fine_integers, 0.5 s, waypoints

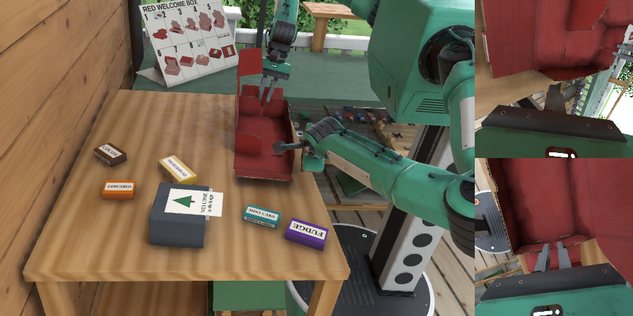R 435 -166 74, 17 21 -96, 99 -5 17, 16. L 340 144 48, -3 -70 -71, -4 -71 70, 0. Base. Camera 571 1011 605, -5 -83 -55, -100 0 8
43499,-16647,7369,-22069,-21464,-4256,1637,34001,14428,4752,23599,-643,-195,0,0,0,0

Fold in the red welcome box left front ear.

43618,-16645,6545,-22083,-21499,-4262,1717,38384,14193,4708,23606,-643,-199,10,-1,-4,1
